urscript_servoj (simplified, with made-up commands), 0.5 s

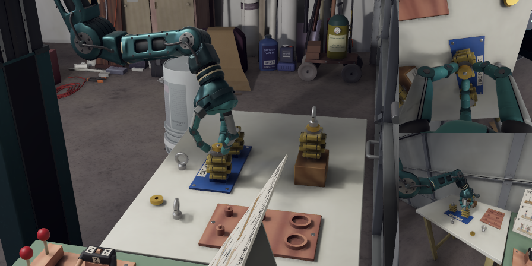R joints -7 14 85 -21 -64 -147, 522 18 95, 0 1 -100, -92 39 0, 33, tips 0 -25 152, 22 12 152, -22 13 152. Torso joints 809. Base. Camera 1071 -977 647, -47 78 -42, 87 49 -5
servoj([-0.1177, 0.2420, 1.4797, -0.3591, -1.1216, -2.5619])
rq_move(197)
set_thumb([0.000, -0.025, 0.152])
set_index([0.022, 0.012, 0.152])
set_middle([-0.022, 0.013, 0.152])
set_torso([0.809])
set_base([0.000, 0.000, 0.0000])

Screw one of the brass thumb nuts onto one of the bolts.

servoj([-0.1098, 0.2352, 1.4888, -0.3260, -1.1040, -2.6197])
rq_move(212)
set_thumb([0.000, -0.021, 0.152])
set_index([0.018, 0.010, 0.152])
set_middle([-0.018, 0.011, 0.152])
set_base([0.000, 0.000, -0.0001])
